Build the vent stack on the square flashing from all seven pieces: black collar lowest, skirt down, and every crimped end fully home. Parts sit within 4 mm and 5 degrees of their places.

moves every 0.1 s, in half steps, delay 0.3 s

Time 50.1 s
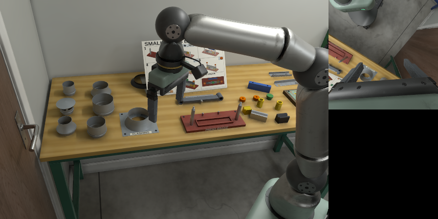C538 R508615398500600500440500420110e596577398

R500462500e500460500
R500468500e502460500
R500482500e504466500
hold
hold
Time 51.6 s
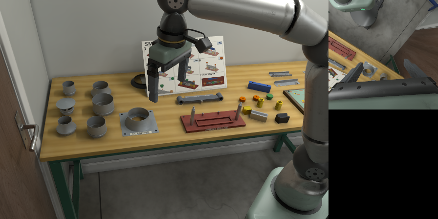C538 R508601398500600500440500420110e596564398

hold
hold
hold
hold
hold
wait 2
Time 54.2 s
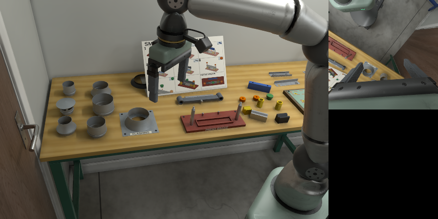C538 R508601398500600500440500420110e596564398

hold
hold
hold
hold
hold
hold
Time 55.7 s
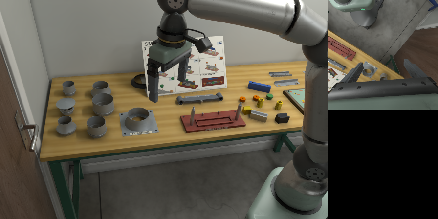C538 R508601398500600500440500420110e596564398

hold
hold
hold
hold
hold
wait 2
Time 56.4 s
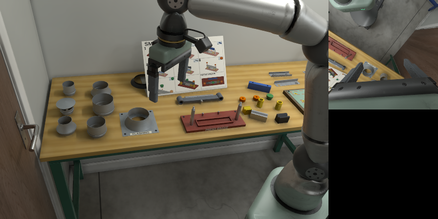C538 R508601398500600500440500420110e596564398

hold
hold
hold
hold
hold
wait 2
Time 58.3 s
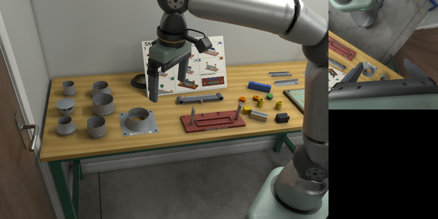C538 R508601398500600500440500420110e596564398

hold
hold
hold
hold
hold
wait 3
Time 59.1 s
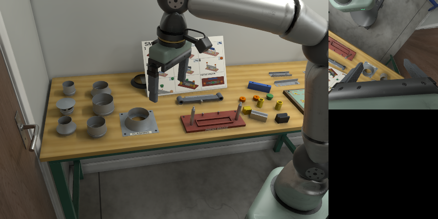C538 R508601398500600500440500420110e596564398

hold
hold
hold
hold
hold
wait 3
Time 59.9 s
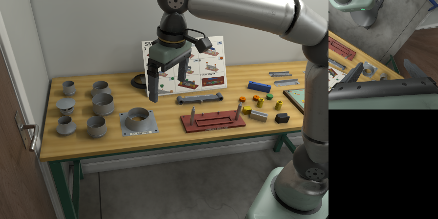C538 R508601398500600500440500420110e596564398

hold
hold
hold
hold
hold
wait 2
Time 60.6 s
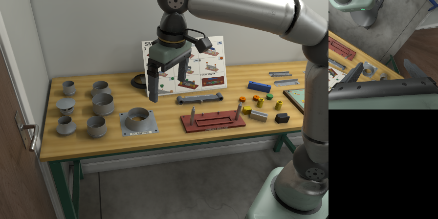C538 R508601398500600500440500420110e596564398

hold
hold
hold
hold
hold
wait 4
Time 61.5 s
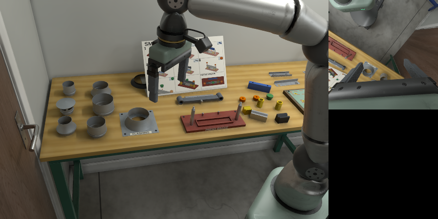C538 R508601398500600500440500420110e596564398

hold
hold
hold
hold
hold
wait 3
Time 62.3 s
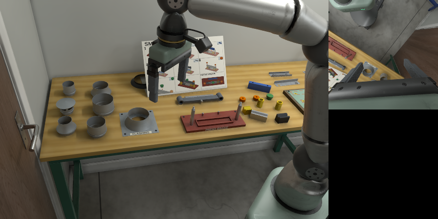C538 R508601398500600500440500420110e596564398

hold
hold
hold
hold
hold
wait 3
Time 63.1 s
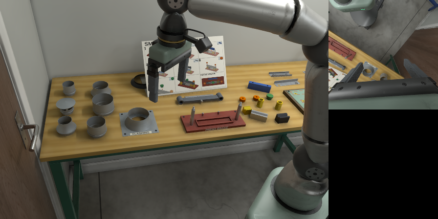C538 R508601398500600500440500420110e596564398

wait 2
E499500
E486502
E459507
E425514
E397519
E384521
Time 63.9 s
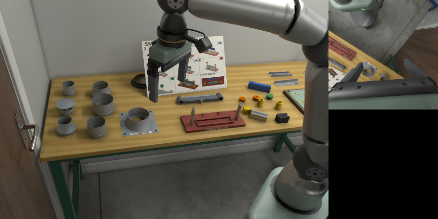C538 R508601398500600500440500420110e596564398

E389520
E413515
E447509
hold
hold
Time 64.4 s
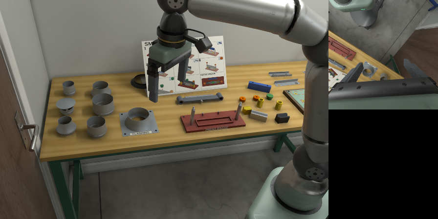C538 R508601398500600500440500420110e596564398

hold
hold
hold
hold
hold
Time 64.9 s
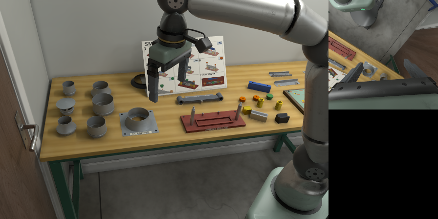C538 R508601398500600500440500420110e596564398

hold
hold
hold
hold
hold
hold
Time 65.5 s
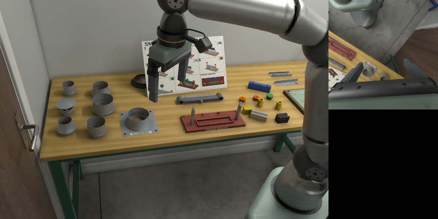C538 R508601398500600500440500420110e596564398

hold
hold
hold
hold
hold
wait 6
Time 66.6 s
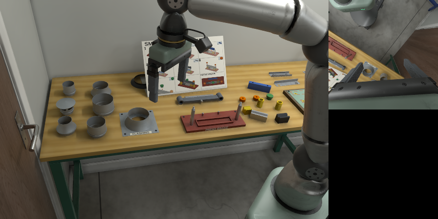C538 R508601398500600500440500420110e596564398

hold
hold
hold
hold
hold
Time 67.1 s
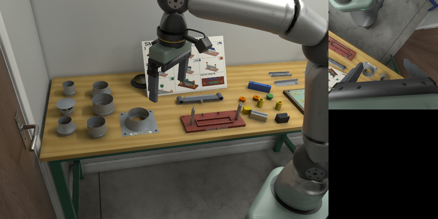C538 R508601398500600500440500420110e596564398

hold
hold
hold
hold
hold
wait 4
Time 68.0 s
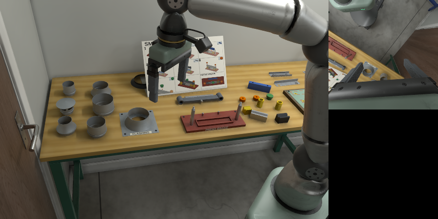C538 R508601398500600500440500420110e596564398

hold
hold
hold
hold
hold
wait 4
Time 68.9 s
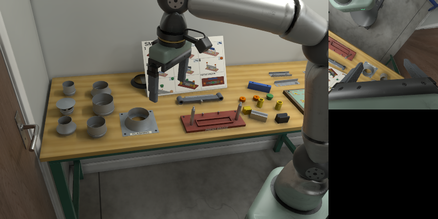C538 R508601398500600500440500420110e596564398

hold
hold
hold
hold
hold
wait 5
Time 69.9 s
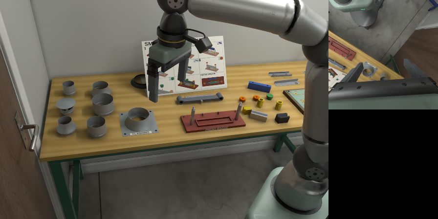C538 R508601398500600500440500420110e596564398

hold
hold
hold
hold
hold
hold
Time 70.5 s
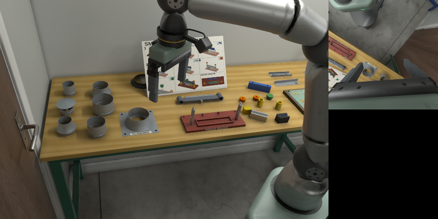C538 R508601398500600500440500420110e596564398

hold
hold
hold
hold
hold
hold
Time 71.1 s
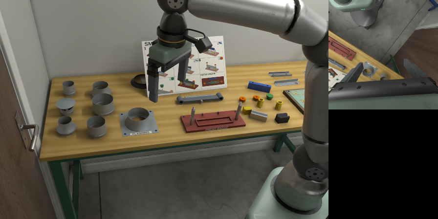C538 R508601398500600500440500420110e596564398

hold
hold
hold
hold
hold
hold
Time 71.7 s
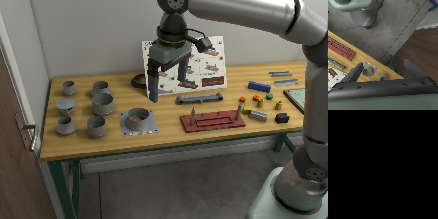C538 R508601398500600500440500420110e596564398

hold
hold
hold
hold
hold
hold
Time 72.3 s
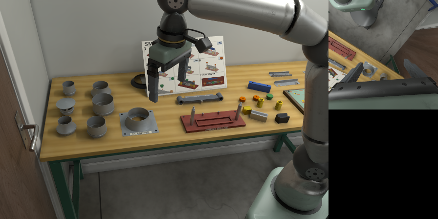C538 R508601398500600500440500420110e596564398

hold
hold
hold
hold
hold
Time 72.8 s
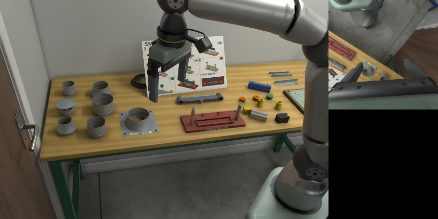C538 R508601398500600500440500420110e596564398

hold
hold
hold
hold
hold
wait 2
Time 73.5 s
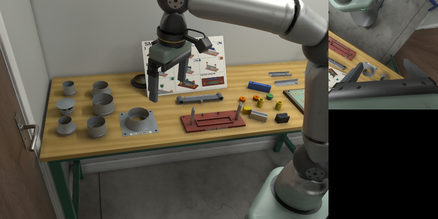C538 R508601398500600500440500420110e596564398

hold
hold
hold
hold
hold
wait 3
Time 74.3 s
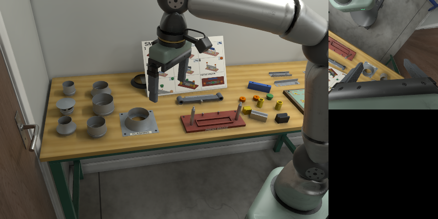C538 R508601398500600500440500420110e596564398

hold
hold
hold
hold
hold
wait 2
